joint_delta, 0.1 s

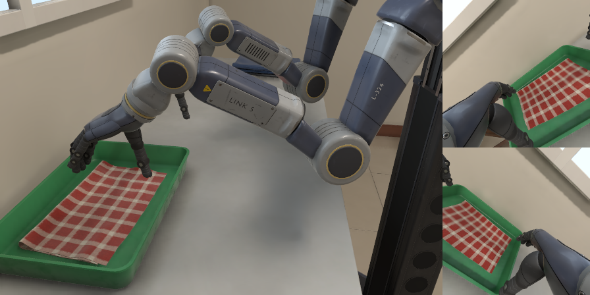R joints -30 26 5 93 -22 -82 28, 542 -42 185, 8 2 -100, 99 -12 8, 96, tips 15 -12 123, 21 106 124, 4 106 125, -13 107 121, -28 104 102. L joints 11 30 -6 88 15 -77 -14, 592 211 185, 8 -4 -100, -98 20 -8, 96, tips 15 12 123, 21 -106 124, 4 -106 125, -13 -107 122, -28 -104 102. Torso joints 659. Base. Camera 406 799 531, -1 -88 -47, -100 1 0

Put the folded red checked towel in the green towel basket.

R506457498580512484465500t500500500i500500500m500500500r500499500l500500500 L503454500587493474510500t500500500i500500501m500500500r500500500l500500500 B500500500
